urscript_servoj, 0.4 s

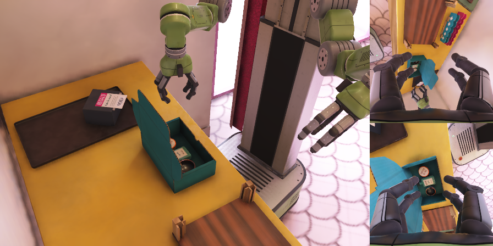R joints -21 -12 54 71 118 150 -13, 451 -55 219, 0 0 -100, -88 47 0, 50, tips 18 -33 146, 18 33 146, -18 33 146, -18 -33 146. L joints 49 -8 50 92 114 -162 -131, 448 398 360, 52 -29 -81, 85 8 52, 80, tips 18 48 147, 18 -47 147, -18 -47 147, -18 47 147. Torso joints 801. Base. Camera 1024 589 922, -49 -52 -69, -73 69 0
servoj([-0.3648, -0.2175, 0.9499, 1.2465, 2.0630, 2.6168, -0.2270]) # right
rq_move(155) # right
set_thumb([0.018, -0.033, 0.146]) # right
set_index([0.018, 0.033, 0.146]) # right
set_middle([-0.018, 0.033, 0.146]) # right
set_ring([-0.018, -0.033, 0.146]) # right
servoj([0.8507, -0.1436, 0.8698, 1.6051, 1.9834, -2.8350, -2.2897]) # left
rq_move(94) # left
set_thumb([0.018, 0.048, 0.147]) # left
set_index([0.018, -0.047, 0.147]) # left
set_middle([-0.018, -0.047, 0.147]) # left
set_ring([-0.018, 0.047, 0.147]) # left
set_torso([0.801])
set_base([0.000, 0.000, 0.0000])

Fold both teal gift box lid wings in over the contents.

servoj([-0.3589, -0.2177, 0.9492, 1.2468, 2.0661, 2.6152, -0.2306]) # right
rq_move(154) # right
set_ring([-0.018, -0.032, 0.146]) # right
servoj([0.8444, -0.1465, 0.8721, 1.6097, 1.9800, -2.8343, -2.2856]) # left
set_thumb([0.018, 0.049, 0.147]) # left
set_ring([-0.018, 0.048, 0.147]) # left
set_base([-0.012, 0.085, -0.1784])
